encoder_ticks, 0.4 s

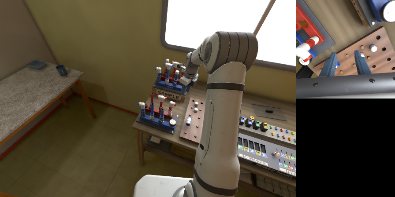R joints 3 36 91 0 53 -47, 642 -28 163, -1 0 -100, 70 -72 -1, 37. Torso joints 574. Base. Camera 4 156 743, 69 5 -72, 8 -100 0
2081,2461,3083,2051,2654,1511,37,574,0,0,2048

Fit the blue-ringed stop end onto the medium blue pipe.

2168,2557,2996,2045,2640,1602,37,574,0,0,2048
